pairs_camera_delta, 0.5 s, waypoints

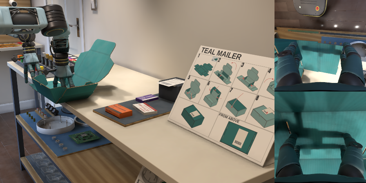R -331 9 1560, 1 96 28, -56 -23 80, 112, tips 18 -67 131, 19 66 131, -19 66 132, -19 -67 131. L -515 -57 1710, 12 99 10, -55 -2 84, 112, tips 19 66 131, 19 -66 131, -19 -65 131, -19 66 131. Base. Camera 1275, -1 -96 -28

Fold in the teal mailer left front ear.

R: position x=+0 y=+10 z=+2 rotation rx=-0.3 ry=-0.4 rz=+0.1 grip=-10 thumb thumb_x=+0 thumb_y=+4 thumb_z=+1 index index_x=+0 index_y=-6 index_z=+2 middle middle_x=+0 middle_y=-3 middle_z=+0 ring ring_x=+0 ring_y=+6 ring_z=+3 | L: position x=+28 y=-6 z=+0 rotation rx=-1.9 ry=-1.8 rz=-1.0 grip=-1 index index_x=+0 index_y=+0 index_z=+1 middle middle_x=+0 middle_y=-2 middle_z=-1 ring ring_x=+0 ring_y=-1 ring_z=+0 | base forward=+0 left=+0 turn_left=+0.0
